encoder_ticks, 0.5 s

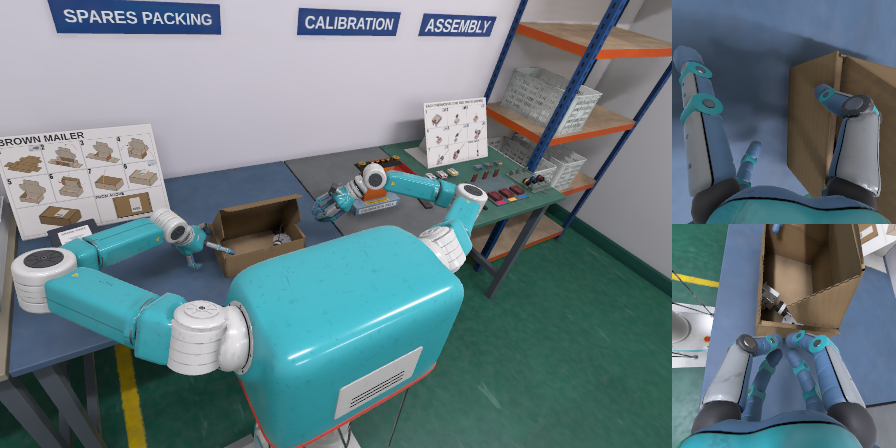R joints 49 75 -41 121 -79 50 -91, 442 -187 927, 25 69 -68, 82 -53 -24, 11, tips 0 -12 123, 12 0 123, 0 12 123, -12 0 123. L joints 76 61 -79 107 -102 44 25, 524 153 836, 34 -44 -83, 66 -52 55, 86, tips 0 50 123, 93 0 111, 0 -50 123, -98 0 107. Torso joints 360. Base. Camera -344 338 1663, 62 -47 -63, -51 -85 14
2603,2896,1583,3429,1144,2616,1008,11,0,-12,123,12,0,123,0,12,123,-12,0,123,2907,2739,1150,3262,882,2549,2338,86,0,50,123,93,0,111,0,-50,123,-98,0,107,360,0,0,2048

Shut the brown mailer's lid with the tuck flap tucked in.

2534,2937,1637,3533,1121,2526,624,11,0,-12,123,13,0,123,0,13,123,-12,0,123,2908,2739,1149,3264,876,2550,2340,87,0,50,123,96,0,109,0,-50,123,-95,0,109,360,0,0,2048
